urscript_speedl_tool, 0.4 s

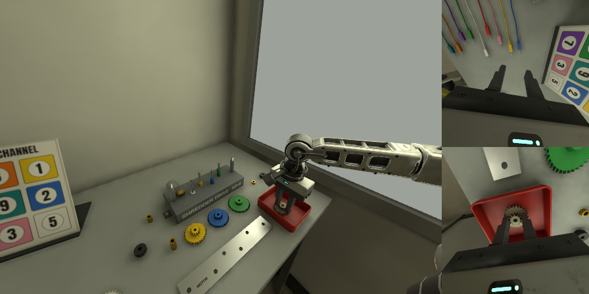R 201 387 334, 0 100 0, -61 0 79, 26. L -479 232 56, -1 100 -1, -24 0 97, 40. Base. Camera 414, 0 47 88, 100 0 0

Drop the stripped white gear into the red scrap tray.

speedl(in_tool([0.000, 0.000, 0.000, 0.00, 0.00, 0.00]), a=5) # right
rq_move(146) # right
speedl(in_tool([0.000, 0.000, 0.000, 0.00, 0.00, 0.00]), a=5) # left
rq_move(161) # left
set_base([0.000, 0.000, 0.000])
